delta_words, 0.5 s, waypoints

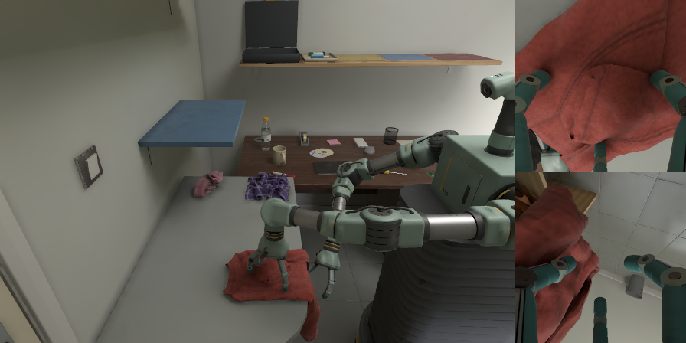R 216 912 745, -31 74 -60, 91 5 -41, 67, tips 0 -41 147, 36 20 147, -36 21 147. L 38 746 691, -2 100 0, -100 -2 5, 130, tips 0 73 146, 63 -37 147, -63 -36 146. Base. Camera 1543, -1 48 88, 100 2 0

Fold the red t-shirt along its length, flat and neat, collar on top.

R right 40 away 30 tipnear 5 cw 7 tipright 5 open 1t500500500i501501500m500500500 L down 2 tipaway 0 close 3t500500501i498501500m501503501 B500500500
